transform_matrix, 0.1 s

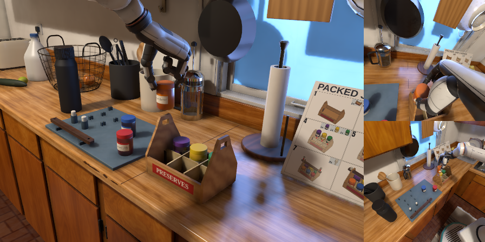R 732 71 264, 5 25 -97, 98 -18 1, 28, tips 21 33 176, 21 99 178, 9 64 89, -14 60 80, -31 59 73. Base. Camera 392 -695 495, 42 82 -38, 89 -45 2
matrix: 0.169 0.984 0.052 0.732 0.951 -0.176 0.255 0.071 0.260 0.006 -0.966 0.264; gripper: 0.028; thumb: 0.021 0.033 0.176; index: 0.021 0.099 0.178; middle: 0.009 0.064 0.089; ring: -0.014 0.060 0.080; little: -0.031 0.059 0.073
base: 0.000 0.000 0.000

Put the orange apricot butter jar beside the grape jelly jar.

matrix: 0.171 0.984 0.044 0.714 0.952 -0.176 0.250 0.028 0.253 -0.001 -0.967 0.249; gripper: 0.012; thumb: 0.023 0.055 0.171; index: 0.025 0.076 0.172; ring: -0.015 0.061 0.079; little: -0.030 0.059 0.073
